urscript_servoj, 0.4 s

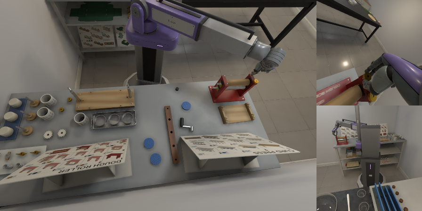R joints -64 95 219 36 -85 -76, 262 689 1049, 0 0 -100, -77 64 0, 17, tips 15 31 122, 24 63 123, 6 62 123, -8 29 64, -17 31 56. Torso joints 696. Base. Camera 903 176 1705, -44 -1 -90, -16 98 7
servoj([-1.1161, 1.6504, 0.219, 0.6232, -1.4862, -1.3289])
rq_move(209)
set_thumb([0.015, 0.031, 0.122])
set_index([0.024, 0.063, 0.123])
set_middle([0.006, 0.062, 0.123])
set_ring([-0.008, 0.029, 0.064])
set_little([-0.017, 0.031, 0.056])
set_torso([0.696])
set_base([0.000, 0.000, 0.0000])

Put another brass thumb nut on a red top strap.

servoj([-1.1150, 1.6408, 0.220, 0.6252, -1.4795, -1.3343])
rq_move(249)
set_thumb([0.017, 0.049, 0.115])
set_index([0.022, 0.053, 0.120])
set_middle([0.006, 0.054, 0.119])
set_ring([-0.008, 0.029, 0.063])
set_little([-0.016, 0.030, 0.058])
set_base([0.000, 0.000, 0.0006])
